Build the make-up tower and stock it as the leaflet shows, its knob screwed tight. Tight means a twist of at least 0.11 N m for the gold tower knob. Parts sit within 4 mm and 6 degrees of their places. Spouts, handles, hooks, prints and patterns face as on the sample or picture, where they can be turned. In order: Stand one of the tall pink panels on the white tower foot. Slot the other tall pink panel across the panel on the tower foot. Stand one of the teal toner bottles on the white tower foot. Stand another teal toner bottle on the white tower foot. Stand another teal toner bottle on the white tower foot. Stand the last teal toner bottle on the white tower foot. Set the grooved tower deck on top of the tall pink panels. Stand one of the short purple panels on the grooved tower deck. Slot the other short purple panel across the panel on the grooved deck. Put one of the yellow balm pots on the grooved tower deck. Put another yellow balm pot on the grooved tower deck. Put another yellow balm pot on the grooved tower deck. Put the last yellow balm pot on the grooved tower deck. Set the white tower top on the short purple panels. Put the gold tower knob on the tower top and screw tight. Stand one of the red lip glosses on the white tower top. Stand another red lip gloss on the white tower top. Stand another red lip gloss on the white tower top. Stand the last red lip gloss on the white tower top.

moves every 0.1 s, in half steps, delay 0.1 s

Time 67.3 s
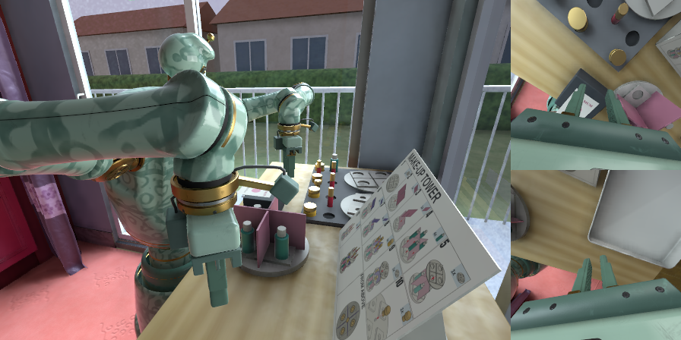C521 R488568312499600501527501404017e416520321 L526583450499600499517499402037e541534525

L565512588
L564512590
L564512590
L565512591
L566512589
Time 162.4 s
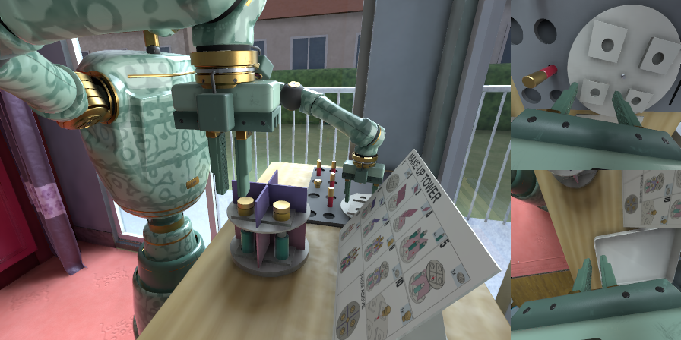C521 R494538324499600501597501476017e422490328 L578604432500600498589499454063e531529485

L499524502
L499528502
L500524500
L500514500
hold
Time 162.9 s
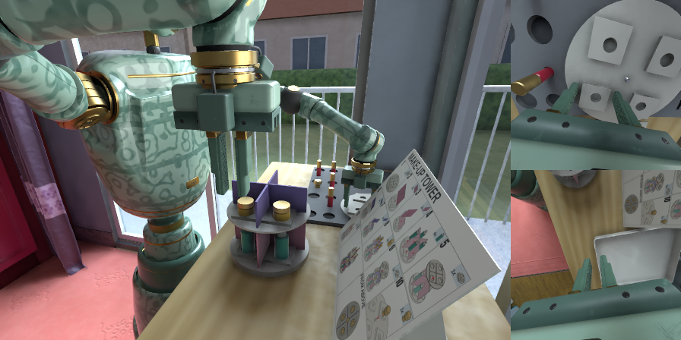C521 R494538324499600501597501476017e422490328 L577609432500600498589499454063e530532483

hold
L499502502500500500482
hold
hold
L500502500
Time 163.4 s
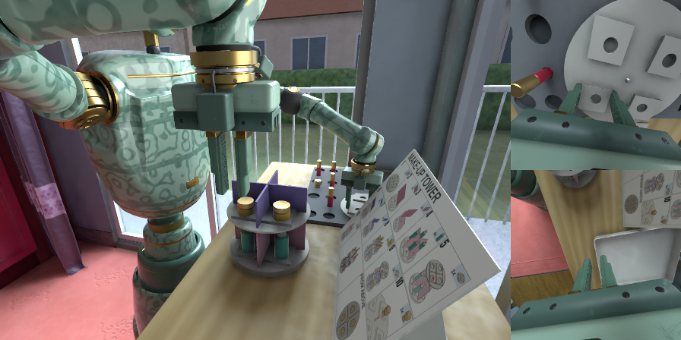C521 R494538324499600501597501476017e422490328 L577609432500600498589499454050e530533483

L500500500500500500492
L500488500
L500470500
L500444500
L500420500
L498404499500498500500e510436522
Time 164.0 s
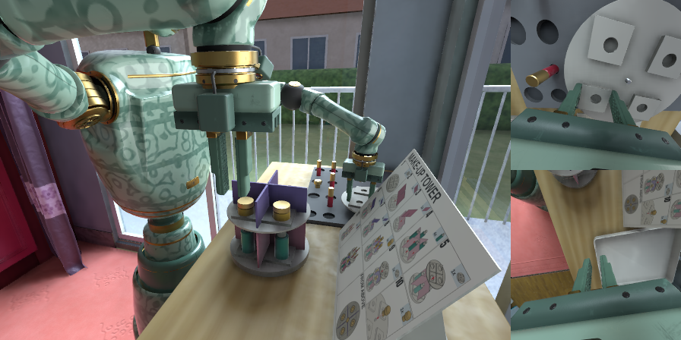C521 R494538324499600501597501476017e422490328 L577601432499600498589500454050e531529486

L496398500500496500500e507428520
L493396500500496500500
L489396498500496500500
L483398497500496500500
L477400496500496500500
